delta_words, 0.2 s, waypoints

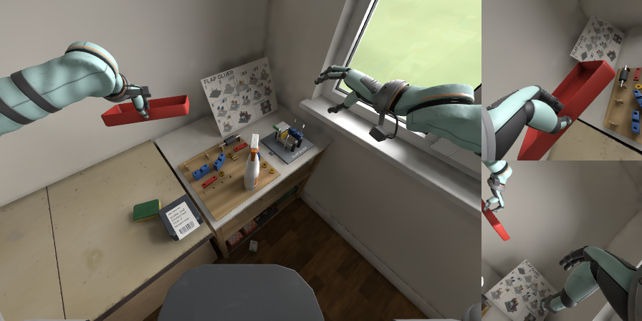R 211 256 402, -39 74 55, -45 -67 59, 64, tips 12 1 104, 18 78 105, 3 77 105. L -278 338 432, 1 100 0, 17 0 -98, 0, tips 14 -35 103, 18 -44 105, 3 -45 104. Base. Head 0 48. Camera 1418, 0 79 61, 100 0 0

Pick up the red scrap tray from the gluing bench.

R right 19 down 28 near 8 tipnear 9 cw 2 tipright 8 close 1t500500500m500500500 L up 1 tipaway 0 open 1t503478488i498520490m501509495 B500500500
